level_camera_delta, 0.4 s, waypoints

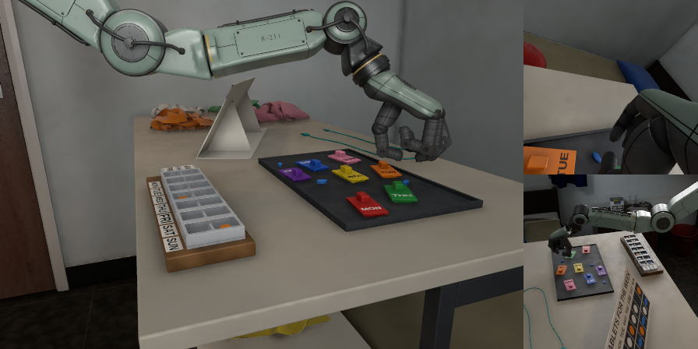R 256 183 652, 0 100 0, 90 0 -43, 8, tips 22 36 128, 24 74 129, 8 52 88, -13 48 78. Base. Camera 230, -1 29 96, 100 3 0

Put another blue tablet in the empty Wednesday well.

R499509499500512500501t500500501i500502501m500501501r499500501 B500500500
